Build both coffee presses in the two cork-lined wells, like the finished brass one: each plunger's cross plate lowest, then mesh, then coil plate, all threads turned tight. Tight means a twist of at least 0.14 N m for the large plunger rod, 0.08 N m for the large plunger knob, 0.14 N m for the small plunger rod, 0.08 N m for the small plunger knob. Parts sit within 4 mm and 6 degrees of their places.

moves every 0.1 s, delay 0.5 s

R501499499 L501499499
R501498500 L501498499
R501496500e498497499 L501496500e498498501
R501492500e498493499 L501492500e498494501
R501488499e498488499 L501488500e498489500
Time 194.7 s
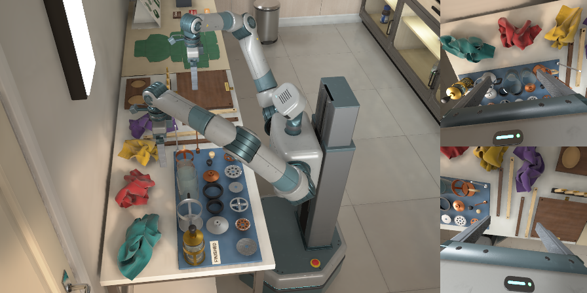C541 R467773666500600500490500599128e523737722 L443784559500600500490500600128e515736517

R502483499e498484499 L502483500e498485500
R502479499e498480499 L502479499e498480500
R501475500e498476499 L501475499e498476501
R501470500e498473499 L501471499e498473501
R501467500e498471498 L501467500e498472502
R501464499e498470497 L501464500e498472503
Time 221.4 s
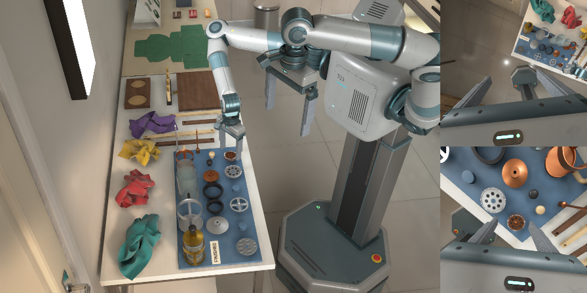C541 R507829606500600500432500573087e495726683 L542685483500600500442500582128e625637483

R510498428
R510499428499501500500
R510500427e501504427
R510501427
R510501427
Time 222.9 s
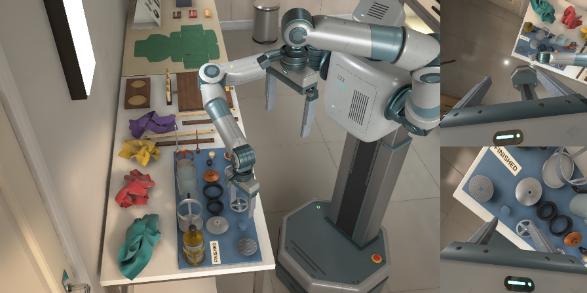C541 R517824523500600501434499575087e491729598 L542685483500600500442500582128e625637483

R502514479
R501509490
hold
hold
hold
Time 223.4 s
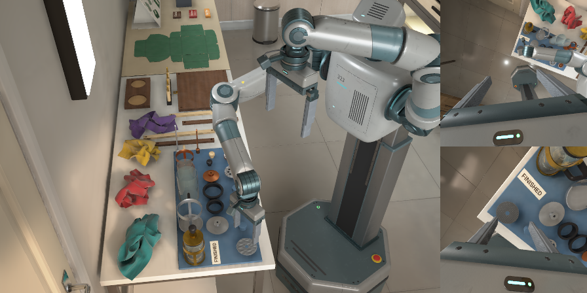C541 R520829495500600501435499576087e505736573 L542685482500600500442500582128e626637483

hold
hold
hold
R499499503
hold
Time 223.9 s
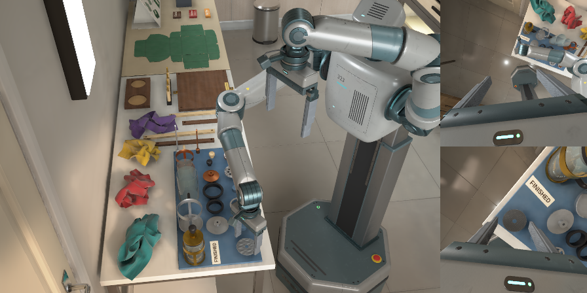C541 R521832491500600500435500576087e507738571 L542685483500600500442500582128e626637483

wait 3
R501506502
R501513503
R501517503
R500516502
R500510502
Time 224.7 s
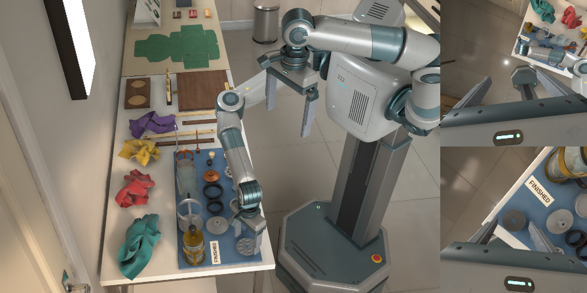C541 R520832491500600500435500576087e506738571 L542685483500600500442500582128e626637483

hold
R501501501
R501500501499500500485
hold
hold
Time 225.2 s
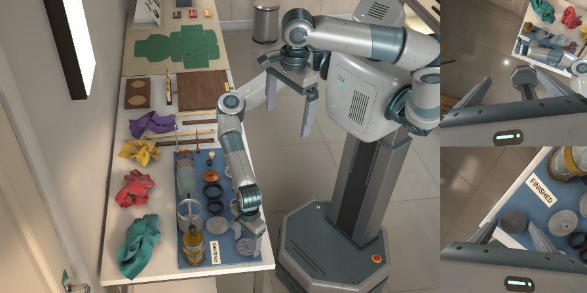C541 R520838492500600500435500576087e507741571 L542685483500600500442500582128e626637483

R500499501500500500500
R500497502
R500490508
R499481517e488485512
R496477536e476479530
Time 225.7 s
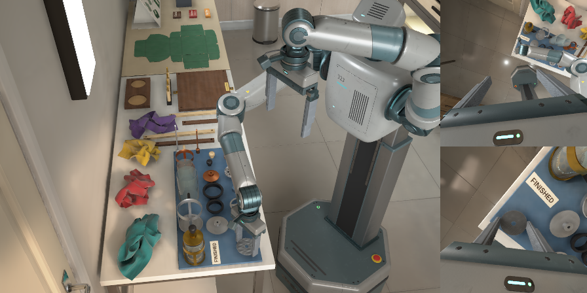C541 R520838492500600500435500576074e507742571 L542685483500600500442500582128e626637483

R494478554
R492483568
R492488575
R492492578
R493495577
R493498571
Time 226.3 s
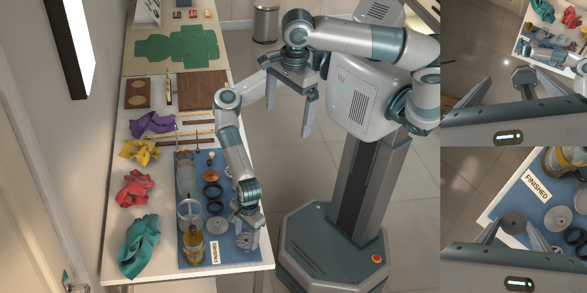C541 R520833498499600500435500576074e504738575 L542685482500600500442500582128e626637483

R495502561
R497506546
R498508531
R499506517
hold
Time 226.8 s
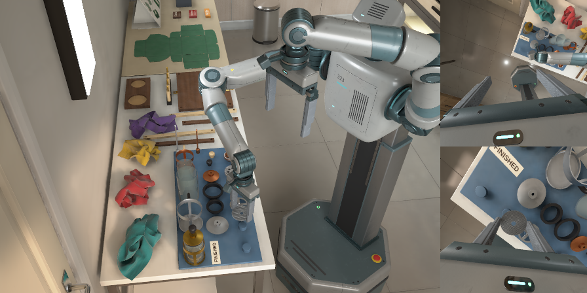C541 R516829526499600499435500576074e490732599 L542685483500600500442500582128e626637483

hold
hold
hold
hold
R501499500
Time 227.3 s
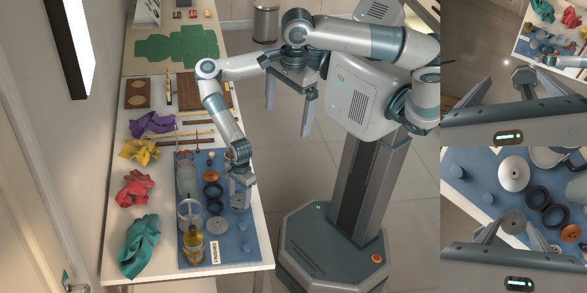C541 R514832542500600499435500576074e486732615 L542685483500600500442500582128e625637483

hold
R502499499
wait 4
R501503501
R501506501e501502496
R501509501
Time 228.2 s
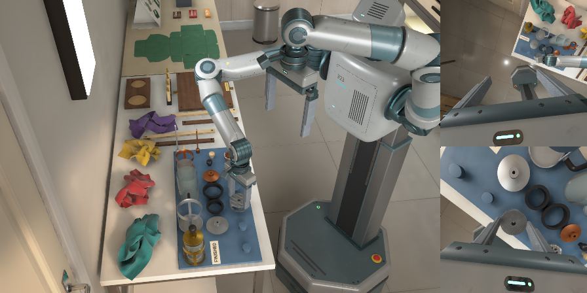C541 R515832541500600500435500576074e486732615 L542685483500600500442500582128e625637483

R500509500
R500509500
R500508500
R501506501
hold
hold
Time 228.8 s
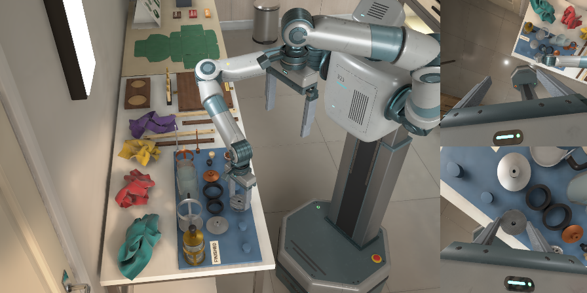C541 R515834542500600500435500576074e486733614 L542685483500600500442500582128e625637483

hold
hold
R501499500500500500511
hold
hold
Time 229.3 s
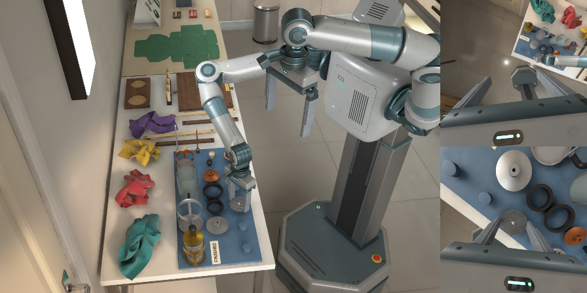C541 R515837542500600500435500576074e487734614 L542685483500600500442500582128e625637483

hold
R501494501
R501484502
R500475509500500500503
R498469520
R496472535
R495482550
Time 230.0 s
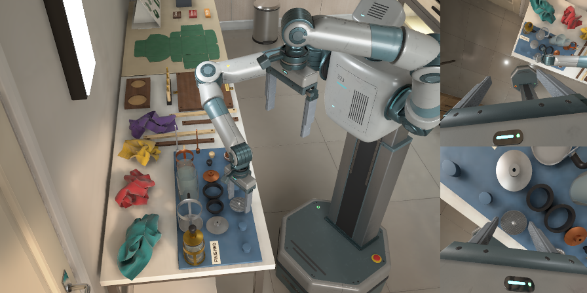C541 R515837541500600500435500576085e487734614 L542685483500600500442500582128e625637483

R494491560
R494497566e498495563
R494500567e501495564
R494501567e504494565
R495503561e507499560
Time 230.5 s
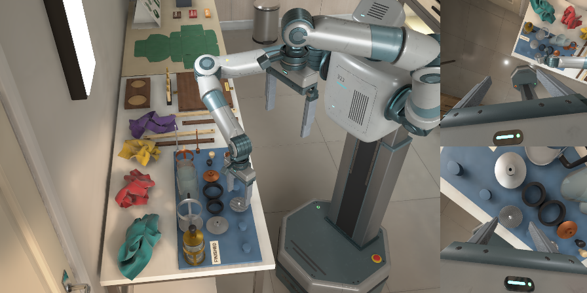C541 R514828548500600500435500576088e485728624 L542685483500600500442500582128e625637483

R495506554e508500553
R497508541e508503539 Le496499499
R498510528
R500508516
R501506507501500500500
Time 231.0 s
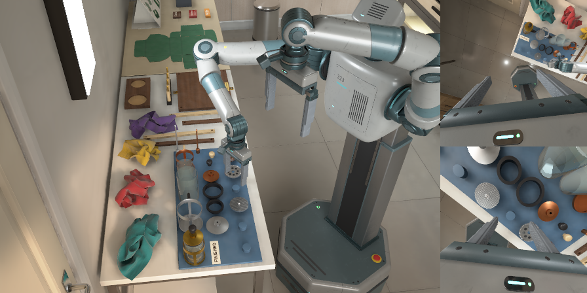C541 R511827571500600499435501576088e484726645 L542685483500600500442500582128e625637483

hold
R501500501
hold
hold
R501507500
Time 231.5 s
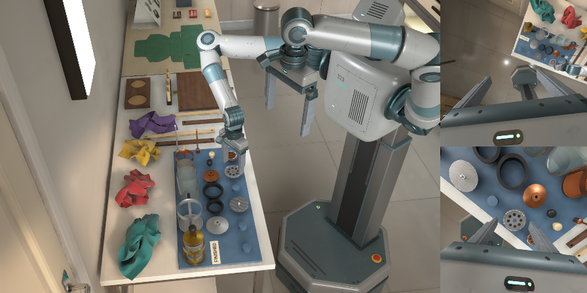C541 R509830587500600499435501576088e487727661 L542685483500600500442500582128e625637483

R501515500
R501519500
R501518500
R501511499
hold
hold
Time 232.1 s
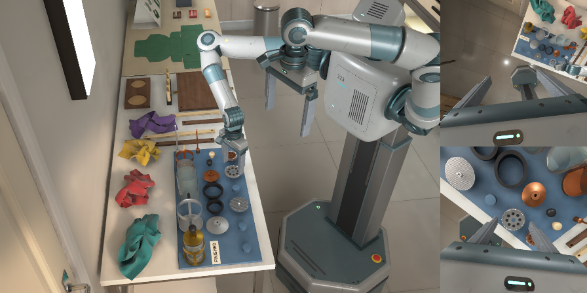C541 R509831588500600500435500576088e487727661 L542685483500600500442500582128e625637483

R501499500500500501483
R501499500
hold
hold
R501498499
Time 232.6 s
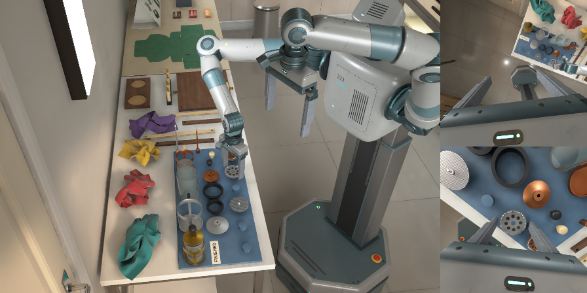C541 R509838588500600500435500576088e487731660 L542685483500600500442500582128e625637483

R502492493
R503485484
R505481467
R507481451
R508484438e492495436
R509487431e494496430
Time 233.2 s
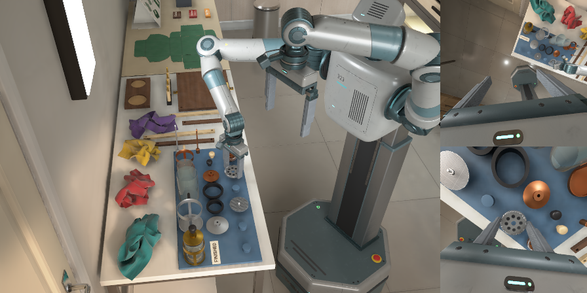C541 R509838588500600500435500576073e487731659 L542685483500600500442500582128e625637483

R509489429e498498428
R509492430499500500500e501499432
R509495437
R508499446
R506503461
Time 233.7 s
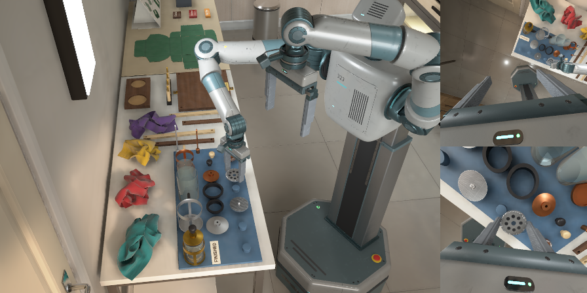C541 R511832575500600500435499576073e485729647 L542685483500600500442500582128e625637483

R504506474
R502505486
hold
hold
hold
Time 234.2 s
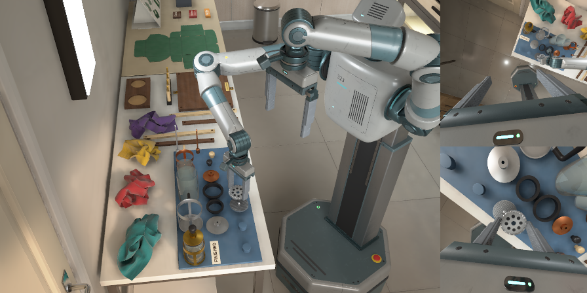C541 R514829548500600500435500576073e485729621 L542685483500600500442500582128e625637483

hold
R501503501
R501507501
R501509501
R501510501
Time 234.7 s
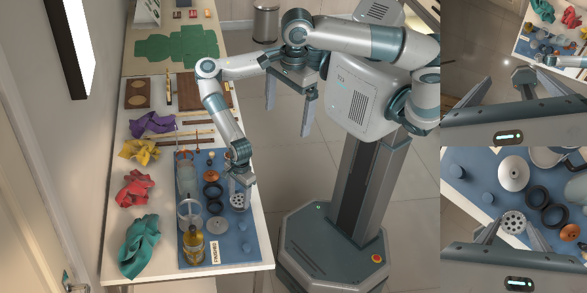C541 R515831541500600500435500576073e486731614 L542685483500600500442500582128e625637483

R501509500
R501509500500500500500
hold
hold
hold
hold
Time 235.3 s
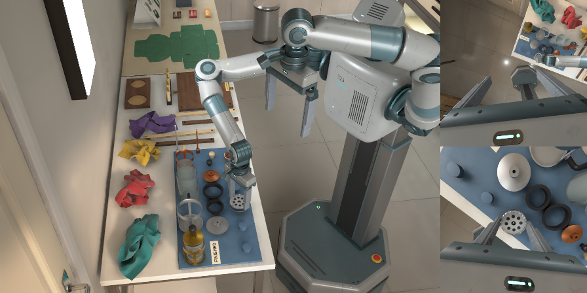C541 R515834542500600500435500576073e486733614 L542685483500600500442500582128e625637483

R501499501500500500512
hold
hold
hold
R501497500500501500500
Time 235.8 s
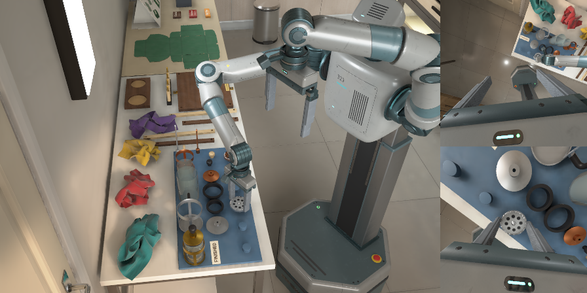C541 R515836541500600500435500576073e487734614 L542685483500600500442500582128e625637483

R500488499500506500500
R499476498500513500500
R498462495500529500500
R496452492500544500509
R496447489500556500500e499474498
R495445489500561500500e499471497
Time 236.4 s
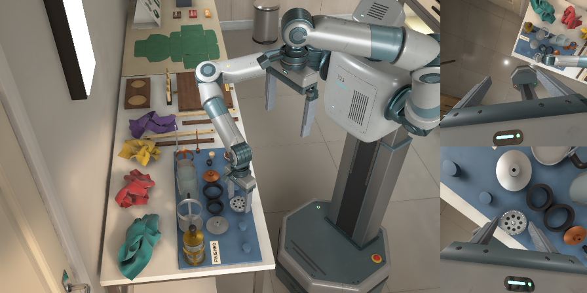C541 R515836541500600500436500577085e486734614 L542685483500600500442500582128e625637483

R495446488500564500500
R495447488500564500500
R495448488500565500500
R495449488500565500500
R495450489500564500500e503472494
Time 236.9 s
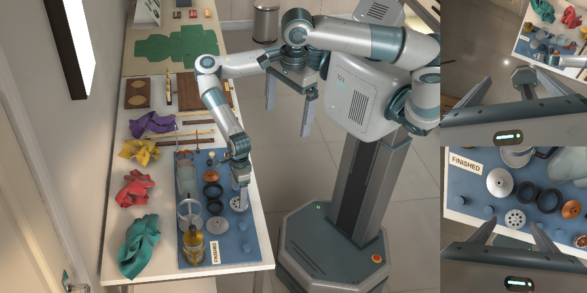C541 R513821539500600500479500598094e486728615 L542685483500600500442500582128e625637483

R495452489500562500500e504470493
R495457490500556500500
R496464491500549500500
R497474493500537500500
R499483496500526500500
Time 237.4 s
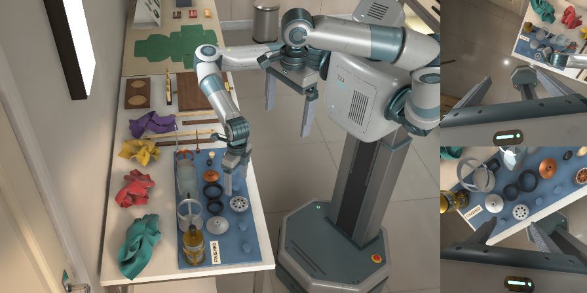C541 R511798533500600500569500573094e486715613 L542685483500600500442500582128e625637483

R500491498500515500500
hold
hold
hold
hold
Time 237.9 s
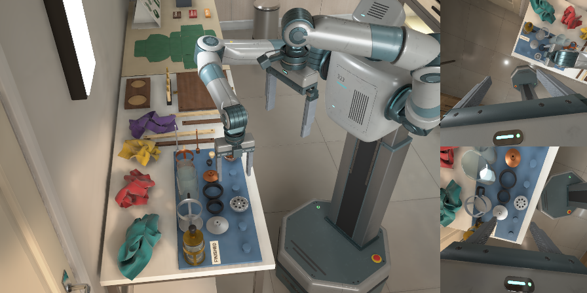C541 R509785530500600500598500518094e488706612 L542685483500600500442500582128e625637483

hold
B500494500
B501484499
B501472499
B502461499
R497500505 B502451498
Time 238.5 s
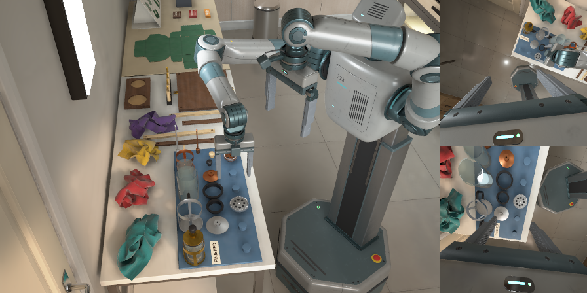C541 R509784530500600500599500511094e488705611 L542685483500600500442500582128e625637483

B503443498
B502437497
B503433498
B503430497
B503430497
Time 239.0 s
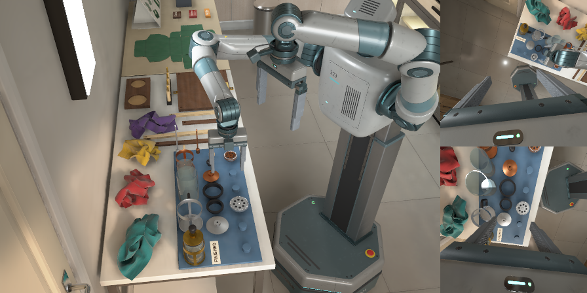C541 R501784539500600500599500511094e482705620 L534685492500600500442500582128e619637491

B502432497
B502437498
B502443498
B502451498
B502460498
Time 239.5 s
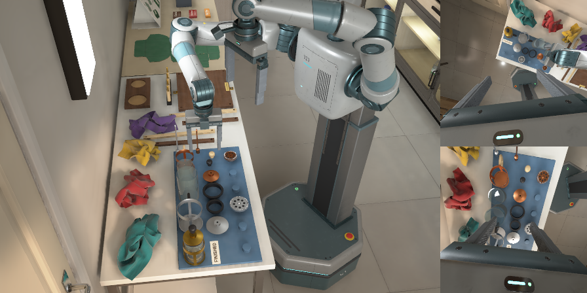C541 R480784568500600500599500510094e462705647 L513685520500600500443500582128e598637516

B502471499
B501482499
hold
hold
hold
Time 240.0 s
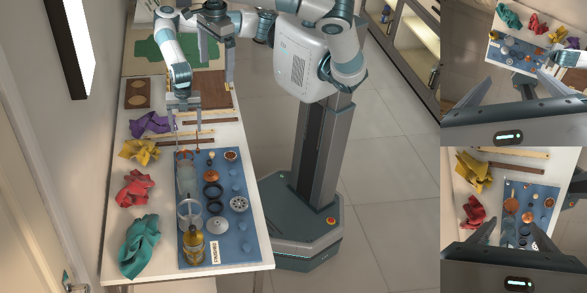C541 R461784593500600500600500510094e443705673 L493685546500600500444500583128e579637542

hold
hold
hold
hold
hold
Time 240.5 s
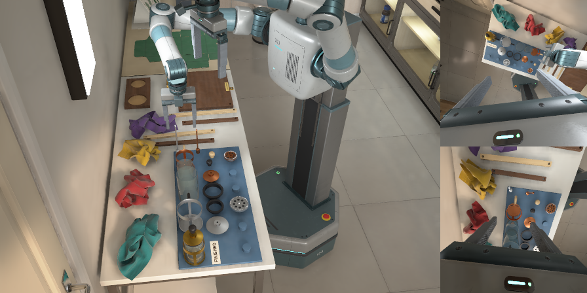C541 R457784598500600500600500509094e438705680 L490685550500600500444500583128e573637548

hold
R502507499
R502517497
R503533496
R503546495
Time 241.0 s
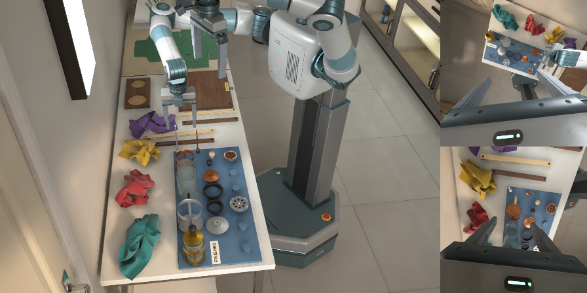C541 R457784598500600500600500509094e438705681 L489685551500600500444500583128e573637549

R503556496
R502559497
R502554499
R502546500
R502534500e501518495
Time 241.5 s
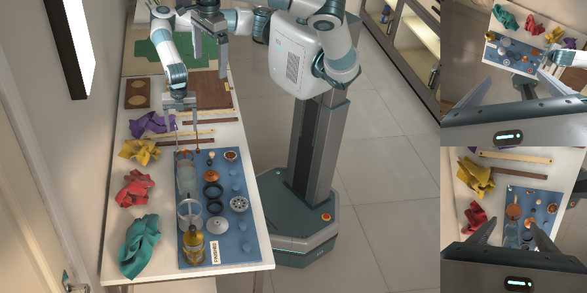C541 R458790597500600500600500509094e438708679 L490685551500600500444500583128e573637549

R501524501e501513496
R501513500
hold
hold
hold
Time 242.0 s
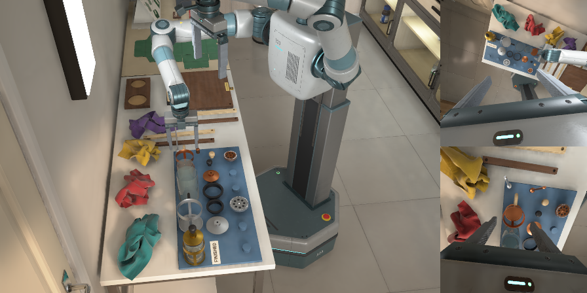C541 R458812596500600500600500509094e438721676 L489685551500600500444500583128e573637549

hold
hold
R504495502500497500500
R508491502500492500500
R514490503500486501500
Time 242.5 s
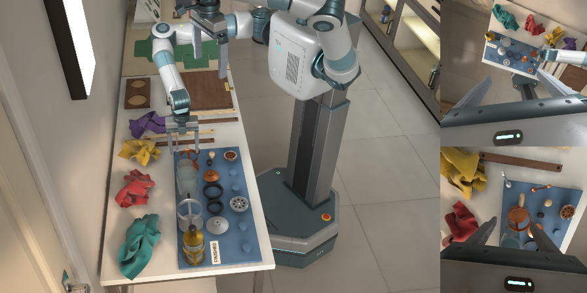C541 R458817596500600500600500509094e438724675 L490685551500600500444500583128e573637549

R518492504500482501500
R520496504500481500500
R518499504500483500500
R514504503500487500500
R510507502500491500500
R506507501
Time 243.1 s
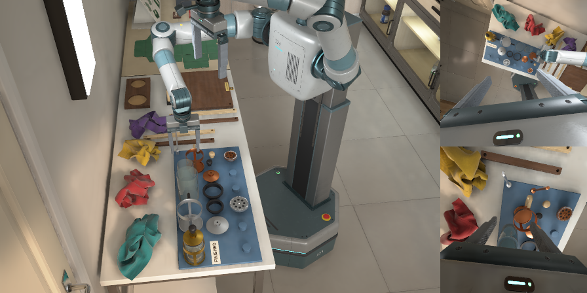C541 R460815596500600500599500516094e438723675 L489685551500600500444500583128e573637549

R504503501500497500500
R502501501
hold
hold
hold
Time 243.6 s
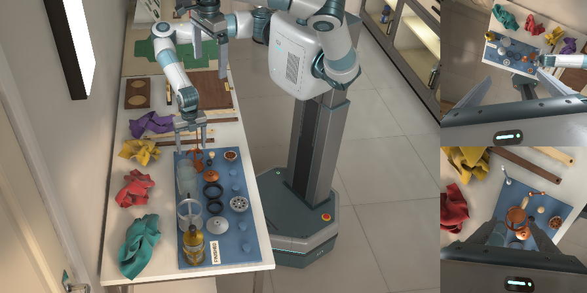C541 R466816598499600500593501537094e438723674 L490685551500600500444500583128e573637549

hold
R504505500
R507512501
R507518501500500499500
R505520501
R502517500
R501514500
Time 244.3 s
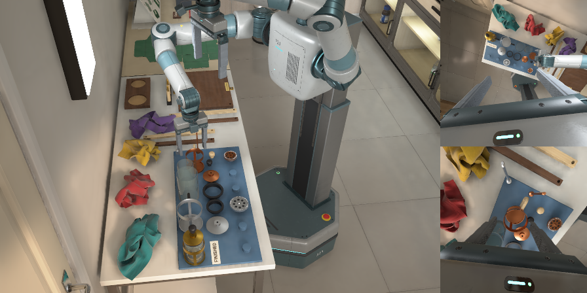C541 R467817598500600500592501539094e438724674 L490685551500600500444500583128e573637549

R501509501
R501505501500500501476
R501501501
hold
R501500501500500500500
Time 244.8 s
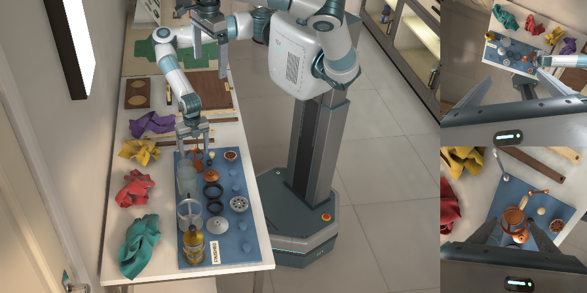C541 R468824598500600500592500539094e439729673 L489685551500600500444500583128e573637549

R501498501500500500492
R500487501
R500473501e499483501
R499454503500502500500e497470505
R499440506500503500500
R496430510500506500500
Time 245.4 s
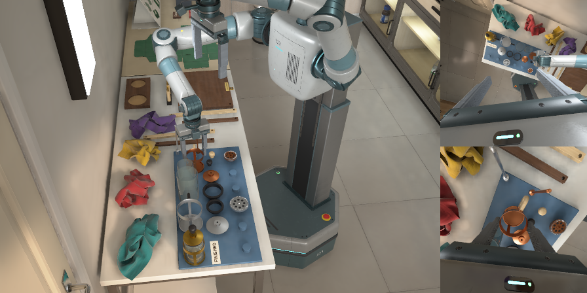C541 R469825598500600500592500539077e439730673 L490685551500600500444500583128e573637549

R493427515500509500500
R489428523500513500500
R485432530500518500500e498460537
R480439540501523500500e498465546
R476447548501528500500e499469555
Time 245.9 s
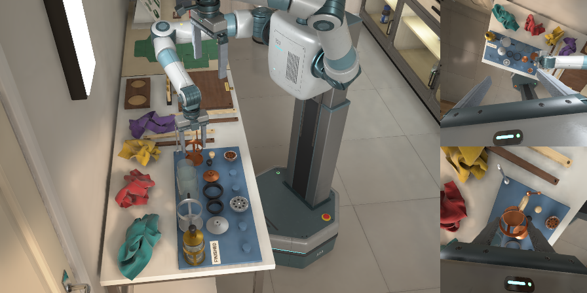C541 R468811599500600500593500537077e438722674 L489685551500600500444500583128e573637549

R472459555501533499500e500478562
R469470561500536500500e502486568
R467483565500539500500e504496571
R466492567501540500500e507500571
R466500567501541500500
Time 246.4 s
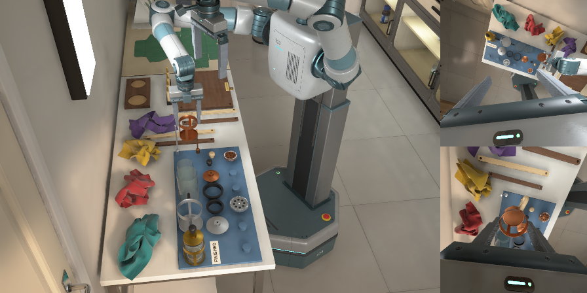C541 R461783611500600500599500512077e437703692 L490685551500600500444500583128e573637549

R466505567501540500500
R466508567501540500500
R466509567500540500500
R466510567500541500500e521514562
R467510567501541500500
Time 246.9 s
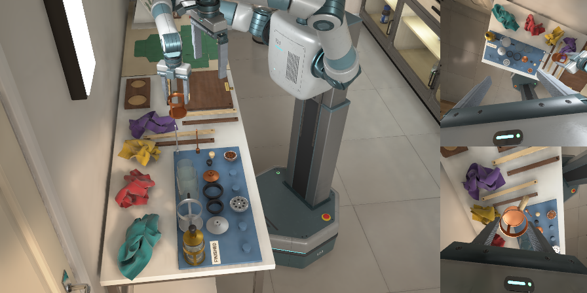C541 R448776636500600499592500461077e439700720 L489685551500600500444500583128e573637549

R466509567501540501500
R467509566501540500500
R466509566501540501500
R466510567501540500500
R466510567501540500500e525512537
